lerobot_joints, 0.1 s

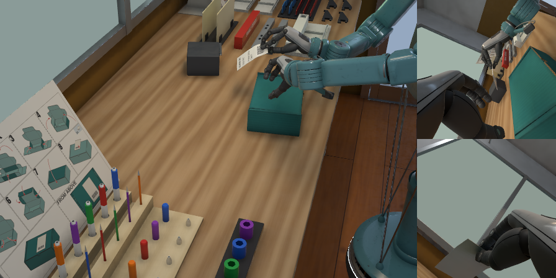R joints 24 23 -48 102 -71 -60 89, 577 -166 160, 89 -19 -41, 40 -9 91, 0, tips 15 40 124, 21 50 125, 4 53 125. L joints 91 35 -107 71 -11 34 66, 600 80 157, 39 -41 -82, 6 90 -43, 46, tips 15 -16 125, 22 -77 126, 4 -78 125. Torso joints 349. Base. Camera 891 1423 879, -7 -83 -55, -100 8 1
{"right_j1.pos": 24.4, "right_j2.pos": 22.9, "right_j3.pos": -48.1, "right_j4.pos": 102.2, "right_j5.pos": -71.2, "right_j6.pos": -60.4, "right_j7.pos": 88.8, "right_grip.pos": 0, "right_thumb_x.pos": 14.9, "right_thumb_y.pos": 40.0, "right_thumb_z.pos": 124.1, "right_index_x.pos": 20.7, "right_index_y.pos": 50.0, "right_index_z.pos": 125.4, "right_middle_x.pos": 3.8, "right_middle_y.pos": 53.0, "right_middle_z.pos": 124.7, "left_j1.pos": 91.0, "left_j2.pos": 34.9, "left_j3.pos": -106.5, "left_j4.pos": 71.3, "left_j5.pos": -11.3, "left_j6.pos": 33.9, "left_j7.pos": 66.0, "left_grip.pos": 48, "left_thumb_x.pos": 14.7, "left_thumb_y.pos": -15.9, "left_thumb_z.pos": 124.6, "left_index_x.pos": 21.6, "left_index_y.pos": -77.2, "left_index_z.pos": 125.8, "left_middle_x.pos": 3.6, "left_middle_y.pos": -77.5, "left_middle_z.pos": 125.4, "t1.pos": 348.8, "forward.pos": 0.0, "left.pos": 0.0, "turn_left.pos": 0.0}

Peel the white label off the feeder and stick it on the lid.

{"right_j1.pos": 23.3, "right_j2.pos": 16.0, "right_j3.pos": -50.8, "right_j4.pos": 101.4, "right_j5.pos": -75.5, "right_j6.pos": -64.8, "right_j7.pos": 85.1, "right_grip.pos": 1, "right_thumb_x.pos": 16.2, "right_thumb_y.pos": 49.1, "right_thumb_z.pos": 121.1, "right_index_x.pos": 20.6, "right_index_y.pos": 46.3, "right_index_z.pos": 123.5, "right_middle_x.pos": 4.0, "right_middle_y.pos": 50.4, "right_middle_z.pos": 123.6, "left_j1.pos": 91.0, "left_j2.pos": 34.9, "left_j3.pos": -106.5, "left_j4.pos": 71.3, "left_j5.pos": -11.3, "left_j6.pos": 33.9, "left_j7.pos": 66.0, "left_grip.pos": 48, "left_thumb_x.pos": 15.0, "left_thumb_y.pos": -16.5, "left_thumb_z.pos": 124.8, "left_index_x.pos": 21.5, "left_index_y.pos": -77.4, "left_index_z.pos": 125.8, "left_middle_x.pos": 3.6, "left_middle_y.pos": -76.8, "left_middle_z.pos": 125.5, "t1.pos": 348.8, "forward.pos": -0.1, "left.pos": 0.1, "turn_left.pos": 0.0}
